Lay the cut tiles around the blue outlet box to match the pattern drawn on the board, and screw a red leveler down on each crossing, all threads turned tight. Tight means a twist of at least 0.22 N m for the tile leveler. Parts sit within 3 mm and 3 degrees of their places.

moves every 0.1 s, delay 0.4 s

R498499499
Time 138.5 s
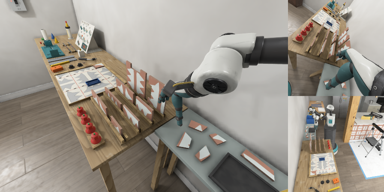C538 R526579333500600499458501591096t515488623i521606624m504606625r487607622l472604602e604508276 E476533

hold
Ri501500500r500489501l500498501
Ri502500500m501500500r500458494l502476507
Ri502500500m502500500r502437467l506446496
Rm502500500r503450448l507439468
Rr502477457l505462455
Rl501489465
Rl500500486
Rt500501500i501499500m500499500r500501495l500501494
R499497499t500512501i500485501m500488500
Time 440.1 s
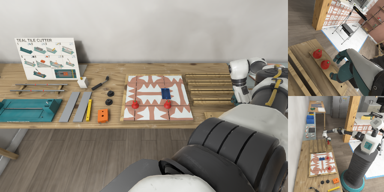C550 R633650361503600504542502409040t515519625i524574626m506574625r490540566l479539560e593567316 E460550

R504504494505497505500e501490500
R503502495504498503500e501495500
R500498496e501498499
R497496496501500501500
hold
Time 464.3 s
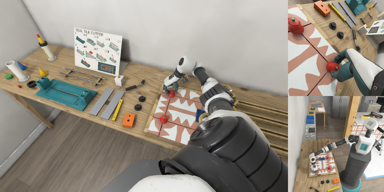C550 R545663397527596494405527517025t515527624i524566625m506566625r490543556l478542551e568594324 E460550

R499498499500522499500t500501500i500499500m500499500
R499498499500508500500t500498500i500501500m500502500
Rt500496500i500503500m500503500
R498499498500493500500t501494500i500506500m500506500r500499501l500499501
R498498497500476499500i500506500m500507500r500499502l500500503
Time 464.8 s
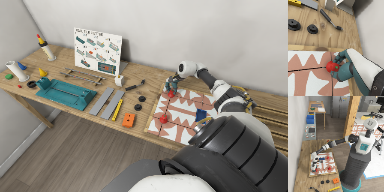C550 R546663397515596477446527580025t515527624i524567625m506567625r490543556l478542551e578592318 E460550

R498498497500462499500m500504500r500498506l500499504
R498498497500454500500t500499500m500501500r500499504l501498506
R497499497499452500500r500499506
R498499497500451500500r500499505l500500502
R499498497500449500500r500499503l500500502
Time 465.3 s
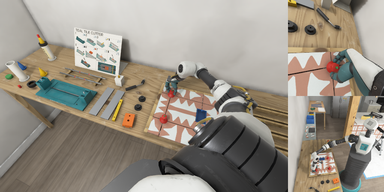C550 R546663397517596478442528576037t515521624i524572625m506573625r490542557l478542552e578592318 E460550

R500498496500446500500r500500502
R499498496500444499500r500500501l501499502
R500498496500443499500l501499501
R501497496500441500500
R502497496500441500500
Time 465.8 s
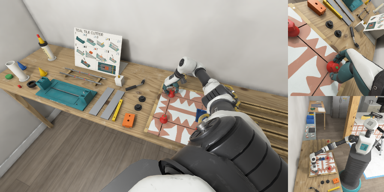C550 R546663397527596497404527509040t515519624i524574625m506574625r490540565l478540558e567594324 E460550

R502498496500442499500
R503497496500441499500
R503497497500441499500
R504498498500442499500
R503498499500442500500
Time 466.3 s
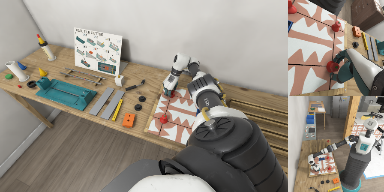C550 R546663397516596522440527425040t515519624i524574625m506574625r490540566l479539560e554589333 E460550

R502498499499448500500t500505500i500495500m500495500
R501497498499467499500
R500497499500487499500i500495500m500495500
R500498499t500504500i500495500m500495500
Rt500504500i500495500m500497500
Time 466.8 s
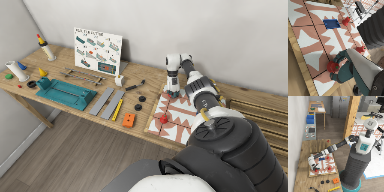C550 R546663397490596526532528410040t515519624i524574625m506574625r490540566l479539560e553592332 E460550

Rt500504500i500495500m500500499
Rt500503499i499499499m500497498
Rt501509498i499496499m500494498r500500498l500500498
R499498499500504500500t502516495i499493497m500490497r500500497
R499498498500510500500t502521494i499489497m500488496l501500497
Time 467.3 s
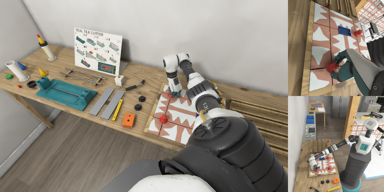C550 R546663396484596522557527423028t515525625i524567626m506569626r490540566l479539560e555594330 E460550

R498498498501527501500t502522493i498489497m499488496r500500497
R498498498501546501500t503522493i498489497m499487496r500500497l501501497
R497498498501558500500t504523493i498488497r500500497
R496498498501562500500t504524492m500486495r500500497l500500498
R496498499501563500500t504527491i498486496m500485495r500500497l500500498
R497498500501564500500t504529489i498485495m500485494l500500498
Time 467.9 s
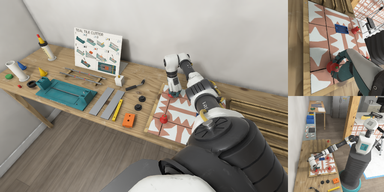C550 R546663396488596524544527414025t514527624i524566625m506568625r490540563l479539557e554593331 E460550

R497498500501562500500r500501498l500501498
R498499501501561500500
R499498501501559500500l500501499
R499498501501557500500r499501499l500501499
R499498501501552500500
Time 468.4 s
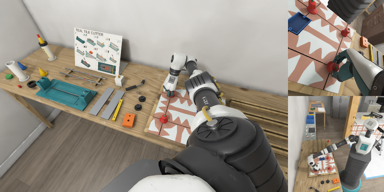C550 R546663396515596522448527419024t514527624i524566625m506567625r490540558l479540553e553588334 E460550

R499498500501544499500
R499498500501535499500t507529489r500502499
R499499500501526499500
R500499500501519499500t511529489
R500499500500512499500t513529489
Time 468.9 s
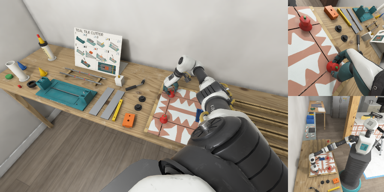C550 R545663397527596499404527500023t513528624i525565625m506566625r490541557l478541551e565593326 E460550

R500499500500509499500
R499498500500507499500t515529489
R499498499500507499500
R499499499500507499500t516529488i496487495
R499498499500507499500
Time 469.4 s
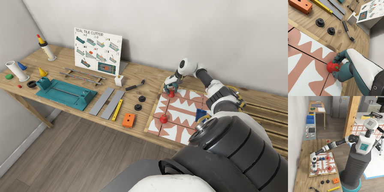C550 R545663397524596488412527540021t508528623i525563625m506566624r490543556l478541551e572594322 E460550

R499498499500507499500t517530488m499487496
R500498499500507499500
R500498499501507499500t519530488
R500499499501507498500
R499499499500507498500
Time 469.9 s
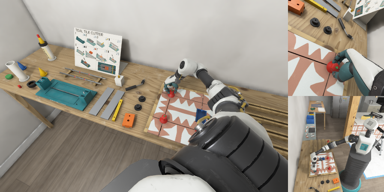C550 R545663397522596485417527549021t508528623i525563625m506565624r490543556l478541551e573594321 E460550

R499498500500508499500t521531487i497486495
R499498499500508499500
R500498499500508499500
R499499499500508498500
R499499499500508498500
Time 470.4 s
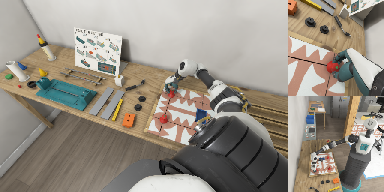C550 R545663397521596484422527557021t508528623i524563625m506565624r490543556l478541551e575593320 E460550

R499498499500508499500
R499498499500508499500i496485494
R499498499500508499500
R499498499500507498500
hold
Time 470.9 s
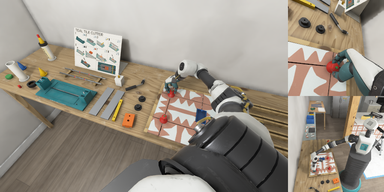C550 R545663397519596481429527565021t508528623i525563625m506565624r490543556l478541551e576593319 E460550

hold
R499498499500502499500t519527490i496487495m499489496
R499498499500501499500t509511498i498495499m500495499
Rt500499500i500501500m500501500
R499498499500500498500t501497500i500503500m500503500
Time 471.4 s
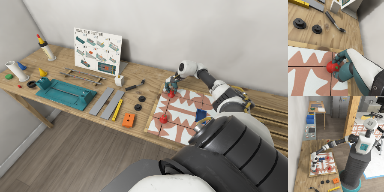C550 R545663397518596480434527570021t507528623i525563624m506565624r490543556l478541551e577593319 E460550

Rt501496500i500505500m500505500
R500497499500498499500t506489500i500512500m500512500r500498504l500500502
R500492498500494500500t509488501i499512501m500508501r500499503l500499503
R499486498500489500500t508493501i499507501r500498507l501498506
R499478498500484500500t504499501
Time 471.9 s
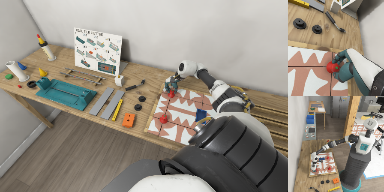C550 R545663397518596480434527570024t505526623i526564625m506567624r490543556l478541551e577593319 E460550

R498473498500480500500i499499500r500500504l500500503
R499470499500479500500t501502500r500500502l500500502
R499470499500480500500i499500500r500500502l500500502
R499472498500487500500
R499476498
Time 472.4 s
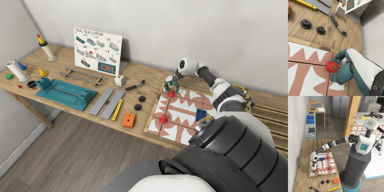C550 R545659397521596482425528560046t514515624i525577626m506576625r490541563l479539557e577591320 E460550

R500485498500499500500
Rr500499501
hold
hold
hold
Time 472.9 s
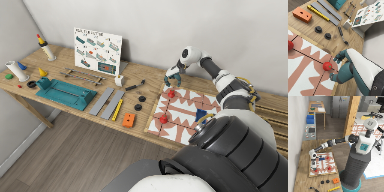C550 R545646397525596489412527538044t515517624i524576626m506576625r490541565l478539559e579585322 E460550

B500500499
B496500492
B488500480
B478500465
B470501451
B463501439
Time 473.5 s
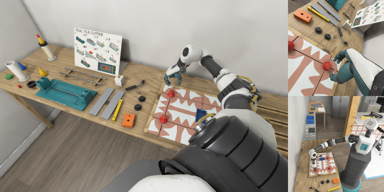C550 R545645397525596489412527538044t515517624i524576626m506576625r490540566l478540559e579585322 E460550

B458502432
B455502427
B455503426
B457502427
B459502431
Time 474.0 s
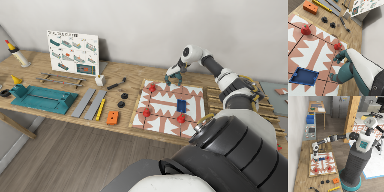C550 R546645396525596489412527538044t515517624i524576626m506576625r490540566l478540559e576584325 E460550

B464502439
B470502449
B478501462
B486500477
hold
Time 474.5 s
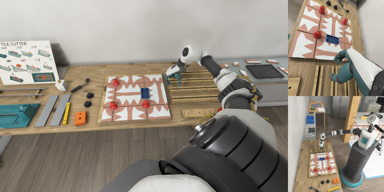C550 R545644397525596489411527538044t515517624i524576626m506576625r490540566l478540559e575585326 E460550

hold
hold
hold
hold
hold
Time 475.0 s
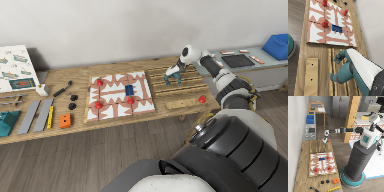C550 R545644398524596489411527538044t515517624i524576626m506576625r490540566l478540559e578585324 E460550

hold
hold
hold
R506501499501493497500t500502500i500498500m500498500
R514503498503485494500t500504500i500497500r500500499
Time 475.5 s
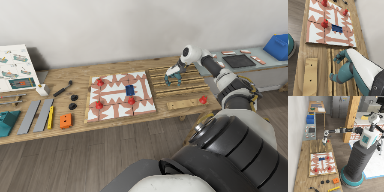C550 R545645397525596489412527538044t515517624i524576626m506576625r490540566l478540559e579585322 E460550

R523505497504476491500t500500501i500499500m501500500r500501500
R531506496505468489500t500506499i500496499m500497499r500501499
R538507496504459486500t500499500i501500500m501500500r500500501
R543508497503451485500i500501500
R545506497502445485500t500498500m500501500
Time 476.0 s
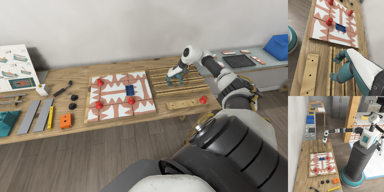C550 R550646397531595495409531527040t515520624i523574626m506574625r490540566l478540559e580584322 E460550

R545505496499443486500t500499500
R542503495496443488500r500500499
R539502494494443490500
R536501492491443492500
R534500490489442494500
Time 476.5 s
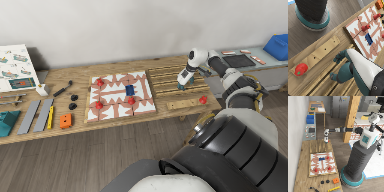C550 R570650398541586532424551460040t515520624i524574625m507574625r490540567l478540559e582582321 E460550

R532499487486443496500
R529499484484445498500
R526501482482449500500
R521503482483457501500
R513511487488471501500
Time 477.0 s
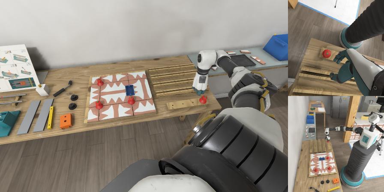C550 R588652395509587548501548412040t515519624i524575625m506574625r490540566l478540559e585578321 E460550

R506517492494484500500
R500513496498494500500
hold
R499498498
hold
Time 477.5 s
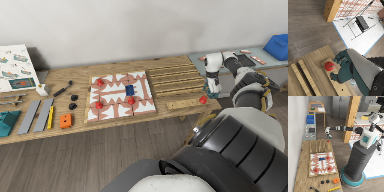C550 R598656388482596522561528426040t515519624i524575625m506574625r490540566l478540559e585577321 E460550

hold
R499503499
R499508498
R498512498
R498512498
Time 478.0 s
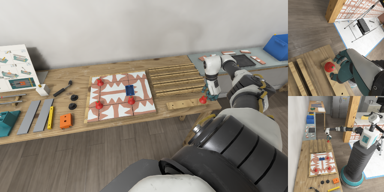C550 R598658387482596520563527427040t515519624i524575625m506574625r490540566l478540559e584579321 E460550

R498511498
R498509497t500505500i500495500m500496500
R499505497
R499502498i500495500m500496500
Rt500504500i500495500m500496500
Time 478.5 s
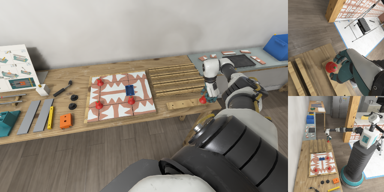C550 R598664387482596520563527427040t515519624i524575625m506574625r490540566l478540559e582582321 E460550

Ri500495500m500496500
Rt500503500i500495500m500496500
Rt500499500i500501500m500499501
Rt500505499i500498499m500499500
Rt501511498i499495499m500498499r500500498l501500498
